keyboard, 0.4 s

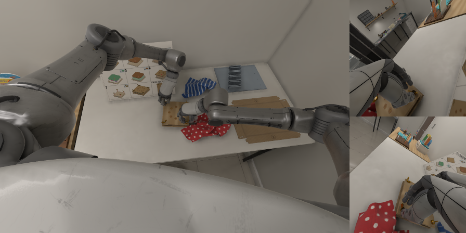R 63 669 332, 1 100 1, -98 1 22, 16, tips 16 34 134, 26 66 135, 8 67 135, -11 45 67. L -55 667 463, -1 100 0, 41 0 91, 17, tips 16 -34 134, 26 -68 135, 7 -67 135, -10 -44 69. Base. Camera 735, 0 88 47, 100 0 0

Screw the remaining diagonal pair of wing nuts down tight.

R> d3 w1 q40 z4 middle -1 1 0 ring 0 -1 3 L> a1 q43 z2 ring 0 0 2
